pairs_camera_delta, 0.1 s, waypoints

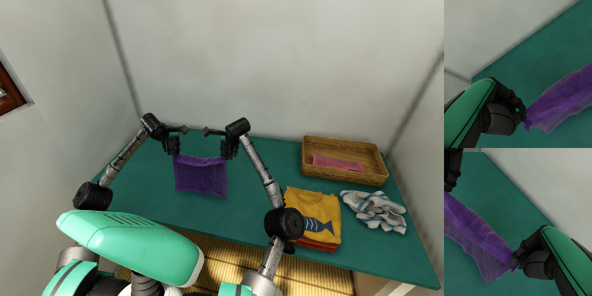R 10 40 903, -8 83 55, -10 -56 82, 0, tips 14 67 112, 20 44 121, 4 49 123, -12 49 121, -28 50 109. L -197 23 936, 3 82 57, -13 57 -81, 0, tips 19 -47 122, 21 -60 127, 4 -50 123, -13 -48 122, -27 -51 109. Base. Camera 1651, -4 -78 -62

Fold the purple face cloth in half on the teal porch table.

R: position x=-1 y=-1 z=+0 rotation rx=+0.2 ry=+0.2 rz=+0.3 thumb thumb_x=+6 thumb_y=+9 thumb_z=-6 index index_x=-1 index_y=-10 index_z=-5 middle middle_x=+1 middle_y=-6 middle_z=-3 ring ring_x=+0 ring_y=+0 ring_z=+0 little little_x=+0 little_y=+1 little_z=+0 | L: position x=-1 y=+0 z=+2 rotation rx=+0.4 ry=+0.4 rz=+0.1 thumb thumb_x=+2 thumb_y=-32 thumb_z=-20 index index_x=-2 index_y=+29 index_z=-14 middle middle_x=+1 middle_y=+5 middle_z=-4 ring ring_x=+0 ring_y=-1 ring_z=+0 little little_x=+0 little_y=+0 little_z=+0 | base forward=-100 left=-14 turn_left=-5.6
